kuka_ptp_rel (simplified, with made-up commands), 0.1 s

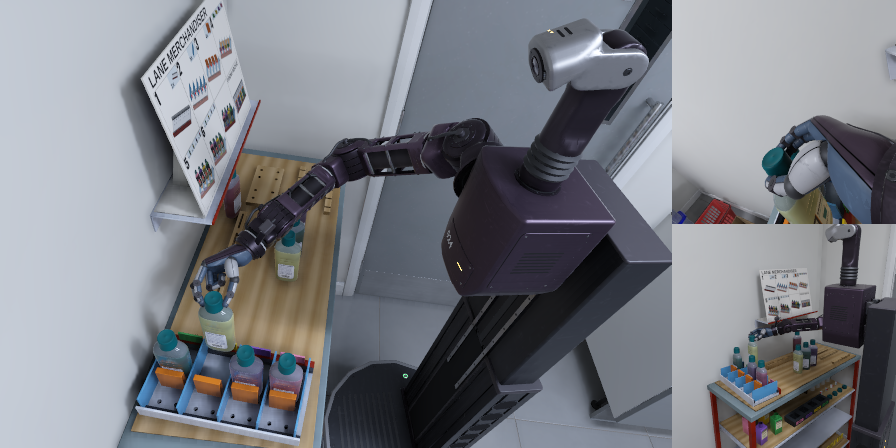R joints 43 40 -62 100 37 -18 97, 553 -1 264, 10 93 -35, 99 -11 -1, 29, tips 13 17 104, 20 58 105, 5 58 106, -8 36 47, -18 35 43. Torso joints 855. Base. Camera 448 432 954, -15 -66 -73, -99 10 12

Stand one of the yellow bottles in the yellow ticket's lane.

PTP_REL {A1 1.05, A2 -0.07, A3 -1.45, A4 -1.09, A5 1.18, A6 1.22, A7 -0.60}
GRIP(13.9)
